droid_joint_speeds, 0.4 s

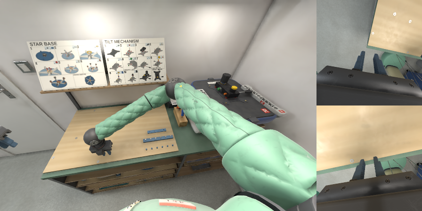R joints 80 -6 -113 101 76 -71 108, 464 304 823, 0 -1 -100, 6 -100 1, 26. L joints 91 105 -100 117 85 -82 16, 463 714 1019, 0 0 -100, 6 -100 0, 26. Torso joints 764. Base. Head -6 43. Camera 142 2 1529, 72 -8 -69, -10 -99 1

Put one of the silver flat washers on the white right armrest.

[-0.15, -0.31, -0.02, -0.38, 0.00, 0.00, -0.04, 0.76, 0.00, 0.00, 0.00, 0.01, 0.00, 0.00, 0.01, 0.76, 0.001, 0.000, 0.000, 0.000, 0.00, 0.00]
